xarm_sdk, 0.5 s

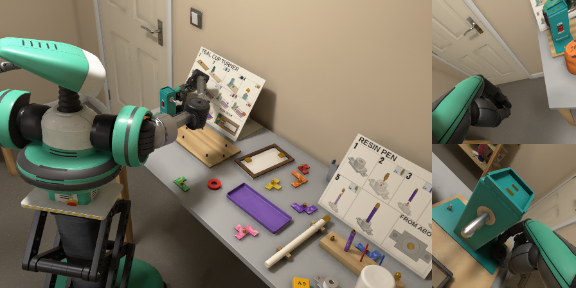R 675 -210 33, 2 1 -100, 47 88 2, 4, tips 5 35 125, 29 63 126, 6 45 70, -10 42 61, -21 41 55. L 461 152 184, 1 0 -100, -98 21 -1, 0, tips 14 -44 124, 21 -54 126, 4 -53 125, -13 -51 122, -27 -53 109. Base. Camera -924 -569 1068, 79 8 -61, 15 -99 6
right.set_servo_cartesian([675.3, -209.6, 32.9, 178.9, 0.5, 151.7])
right.set_gripper_position(32)
right.move_thumb(5.3, 35.1, 124.7)
right.move_index(28.7, 62.7, 126.2)
right.move_middle(6.3, 44.7, 69.6)
right.move_ring(-9.8, 42.3, 61.3)
right.move_little(-21.5, 40.8, 55.4)
left.set_servo_cartesian([460.6, 152.1, 184.4, -179.3, 0.4, -102.2])
left.set_gripper_position(0)
left.move_thumb(14.4, -44.5, 123.5)
left.move_index(20.7, -54.1, 125.9)
left.move_middle(4.4, -52.8, 125.0)
left.move_ring(-12.6, -50.6, 121.9)
left.move_little(-27.2, -52.9, 109.4)
base.move(0.0, 0.0, 0.0)

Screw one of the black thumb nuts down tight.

right.set_servo_cartesian([675.5, -210.2, 32.4, 179.0, 0.4, 151.7])
right.set_gripper_position(0)
right.move_thumb(21.0, 48.2, 118.6)
right.move_index(18.1, 47.7, 120.0)
right.move_middle(6.3, 44.7, 68.8)
right.move_ring(-9.8, 42.2, 61.3)
right.move_little(-20.8, 40.9, 54.7)
left.set_servo_cartesian([460.7, 151.9, 184.3, -179.3, 0.4, -102.2])
left.move_thumb(15.3, -47.3, 123.1)
left.move_index(20.4, -51.0, 124.9)
left.move_middle(4.5, -51.7, 124.4)
left.move_ring(-12.6, -50.5, 121.9)
left.move_little(-27.1, -52.9, 109.4)
